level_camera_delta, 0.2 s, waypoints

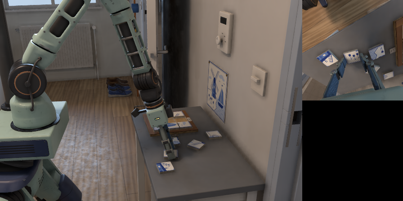R 58 603 1003, 29 96 -1, 5 -1 100, 51. Base. Camera 631, -1 38 93, 100 2 0

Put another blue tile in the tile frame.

R500499500500500500495 B500500500
